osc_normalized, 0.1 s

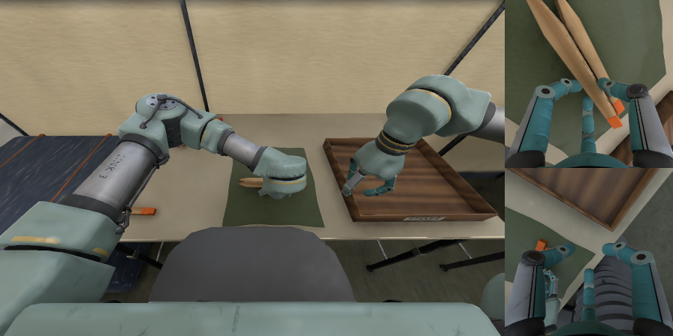R 357 -285 142, 0 0 -100, -100 0 0, 47, tips 0 -32 147, 27 16 146, -27 16 146. L 426 -76 40, 45 -1 -89, 89 -3 45, 25, tips 0 23 147, 16 -11 145, -16 -11 145. Base. Head 0 50. Camera 102 -3 529, 64 0 -77, 0 -100 0

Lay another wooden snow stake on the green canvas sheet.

[0.000, 0.000, 0.000, 0.000, 0.000, 0.000, 0.33, 0.000, 0.000, 0.000, 0.000, 0.000, 0.000, 0.000, 0.000, 0.000, 0.000, 0.000, -0.023, 0.000, 0.000, 0.000, 0.85, 0.000, 0.000, 0.000, 0.000, 0.000, 0.000, 0.000, 0.000, 0.000, 0.000, 0.000, 0.000, 0.000, 0.000]
